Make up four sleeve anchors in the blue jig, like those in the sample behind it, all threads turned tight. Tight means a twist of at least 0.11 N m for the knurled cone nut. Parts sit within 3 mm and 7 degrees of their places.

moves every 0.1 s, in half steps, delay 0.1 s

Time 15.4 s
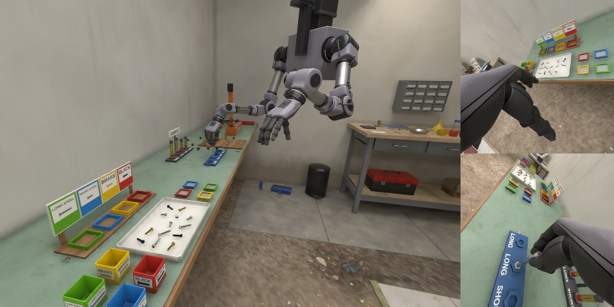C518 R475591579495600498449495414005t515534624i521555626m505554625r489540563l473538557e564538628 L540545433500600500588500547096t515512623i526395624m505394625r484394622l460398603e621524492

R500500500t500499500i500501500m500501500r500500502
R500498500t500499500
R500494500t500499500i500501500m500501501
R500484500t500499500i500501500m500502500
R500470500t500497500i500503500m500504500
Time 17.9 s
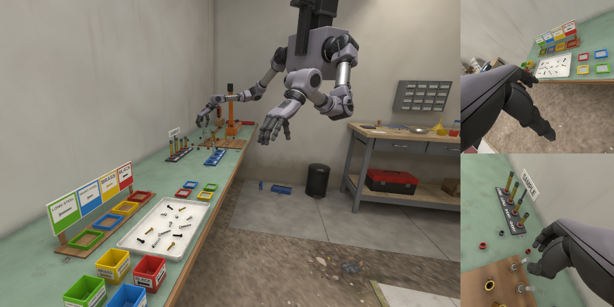C518 R449580664500600499412500452032t515523624i523570625m505570625r489540566l473537559e549518687 L540545433500600500588500547096t515512623i526395624m505394625r484394622l460398603e621524492

hold
hold
hold
hold
hold
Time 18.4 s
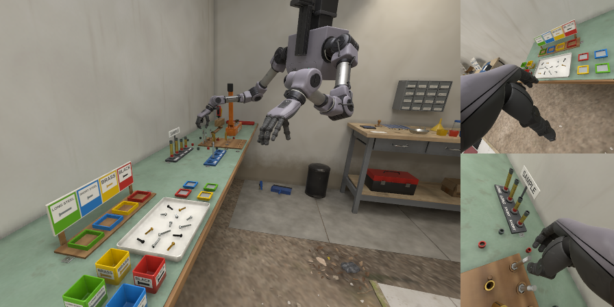C518 R449581664500600500412500453032t515523624i523570625m505570625r489540566l473537559e549519686 L540545433500600500588500547096t515512623i526395624m505394625r484394622l460398603e621524492

R501502498
hold
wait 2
R500508500t500503500i500498500m500497500
R501518498t500505500i500496500m500495500
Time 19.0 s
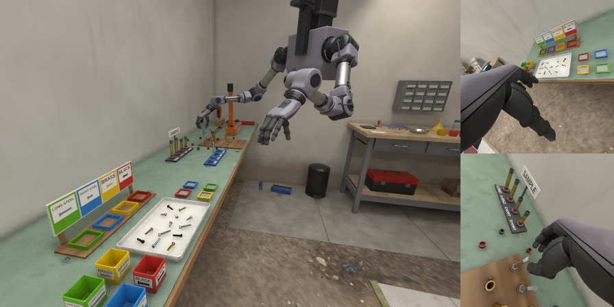C518 R449582663500600500412500453032t515523624i523570625m505570625r489540566l473537559e549519686 L540545433500600500588500547096t515512623i526395624m505394625r484394622l460398603e621524492

R501532498499500497500
R501540498t500504500i500496500m500495500
R500534500t500504500i500496500m500495500
R502524501t500504500i500496500m500495500
